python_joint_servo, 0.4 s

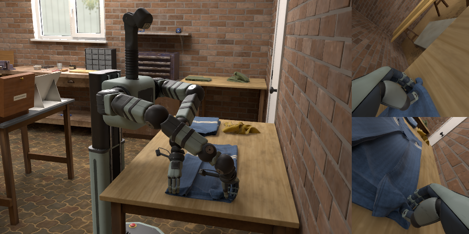R joints 94 22 33 46 -4 -57 -99, 608 -195 814, 1 1 -100, 8 100 1, 6, tips 14 33 102, 17 51 104, 3 53 104, -10 53 102. L joints 95 -18 61 80 27 10 -60, 390 -245 814, 1 -3 -100, -36 93 -3, 5, tips 14 -35 101, 18 -52 104, 3 -54 104, -10 -53 103. Torso joints 706. Base. Camera 887 -1315 1438, -40 88 -26, 91 42 2
right.servo_j([1.639, 0.383, 0.575, 0.804, -0.068, -0.991, -1.733])
right.gripper.move(0.006)
right.move_thumb(0.014, 0.033, 0.102)
right.move_index(0.017, 0.051, 0.104)
right.move_middle(0.003, 0.053, 0.104)
right.move_ring(-0.010, 0.053, 0.102)
left.servo_j([1.664, -0.321, 1.068, 1.388, 0.478, 0.178, -1.041])
left.gripper.move(0.005)
left.move_thumb(0.014, -0.035, 0.101)
left.move_index(0.018, -0.052, 0.104)
left.move_middle(0.003, -0.054, 0.104)
left.move_ring(-0.010, -0.053, 0.103)
torso.move(0.706)
base.move(0.000, 0.000, 0.000)

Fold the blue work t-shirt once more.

right.servo_j([1.628, 0.374, 0.577, 0.794, -0.067, -0.989, -1.730])
right.gripper.move(0.016)
right.move_thumb(0.013, 0.026, 0.104)
right.move_index(0.017, 0.054, 0.106)
right.move_middle(0.003, 0.055, 0.105)
right.move_ring(-0.010, 0.052, 0.102)
left.servo_j([1.665, -0.305, 1.060, 1.415, 0.475, 0.187, -1.040])
left.gripper.move(0.015)
left.move_thumb(0.013, -0.028, 0.104)
left.move_index(0.018, -0.054, 0.105)
left.move_middle(0.003, -0.056, 0.105)
left.move_ring(-0.010, -0.053, 0.102)
